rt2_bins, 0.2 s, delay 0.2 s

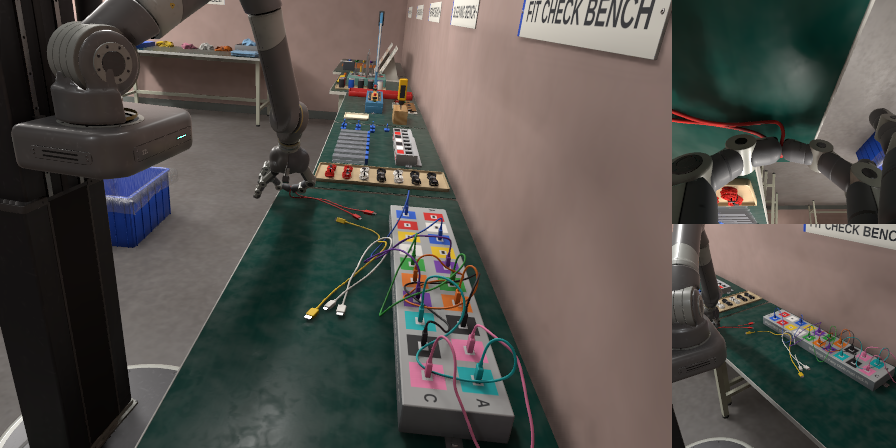R 243 567 772, -12 45 -88, -98 -18 4, 0, tips 0 -15 159, 30 95 176, 0 8 161, -30 94 176. Base. Camera 689 -799 1280, -20 90 -39, 97 24 6

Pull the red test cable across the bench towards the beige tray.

0 130 128 128 128 128 128 221 128 121 129 128 142 118 128 138 129 128 138 122 128 128 128
